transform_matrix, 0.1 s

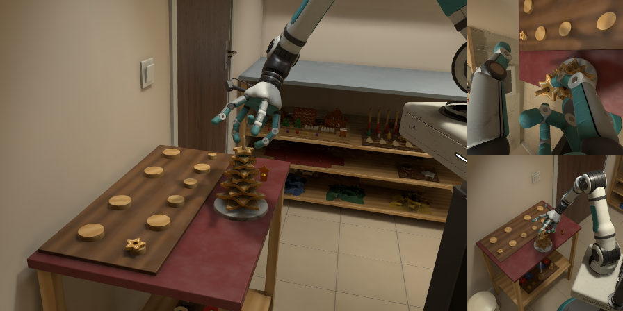R 496 -219 188, 43 50 -76, -84 -8 -53, 80, tips 0 -93 146, 29 -9 147, -12 -17 93, -18 24 146, -86 -28 147. Base. Camera 684 790 566, -14 -91 -38, -99 14 4
matrix: 0.327 -0.843 0.427 0.496 -0.864 -0.084 0.496 -0.219 -0.382 -0.532 -0.756 0.188; gripper: 0.080; thumb: 0.000 -0.093 0.146; index: 0.029 -0.009 0.147; middle: -0.012 -0.017 0.093; ring: -0.018 0.024 0.146; little: -0.086 -0.028 0.147
base: 0.000 0.000 0.000

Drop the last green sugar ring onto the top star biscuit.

matrix: 0.287 -0.846 0.449 0.490 -0.878 -0.045 0.476 -0.237 -0.383 -0.531 -0.756 0.203; little: -0.085 -0.028 0.147
